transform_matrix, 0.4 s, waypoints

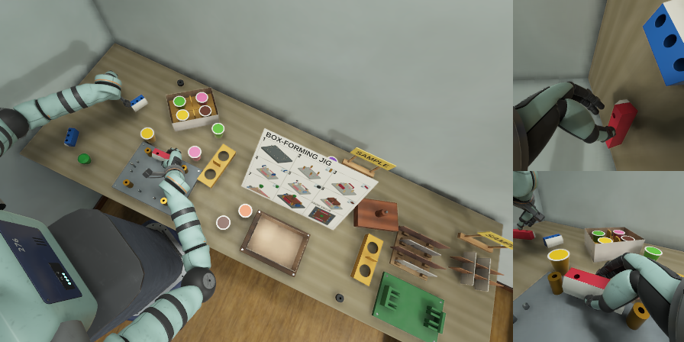R 414 175 64, -26 57 -78, 91 41 0, 24, tips 12 22 104, 17 58 105, 4 59 105. L 412 566 54, -41 43 -80, -73 -68 1, 33, tips 13 -17 105, 18 -62 105, 3 -62 105. Base. Camera 376 -224 964, 28 16 -95, 75 -65 11
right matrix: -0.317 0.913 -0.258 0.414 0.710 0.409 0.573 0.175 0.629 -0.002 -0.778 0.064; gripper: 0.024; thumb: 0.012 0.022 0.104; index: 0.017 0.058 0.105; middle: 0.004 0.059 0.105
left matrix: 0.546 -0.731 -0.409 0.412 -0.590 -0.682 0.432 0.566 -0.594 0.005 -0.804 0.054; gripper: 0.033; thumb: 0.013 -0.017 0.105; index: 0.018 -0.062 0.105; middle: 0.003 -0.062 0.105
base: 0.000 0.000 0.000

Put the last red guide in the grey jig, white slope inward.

right matrix: -0.307 0.918 -0.251 0.414 0.715 0.396 0.576 0.175 0.628 -0.003 -0.778 0.063; gripper: 0.009; thumb: 0.014 0.041 0.098; index: 0.017 0.046 0.102; middle: 0.004 0.051 0.102
left matrix: 0.546 -0.731 -0.409 0.410 -0.590 -0.682 0.431 0.569 -0.594 0.005 -0.804 0.049; gripper: 0.041; thumb: 0.013 -0.012 0.105; index: 0.018 -0.065 0.105; middle: 0.003 -0.066 0.105
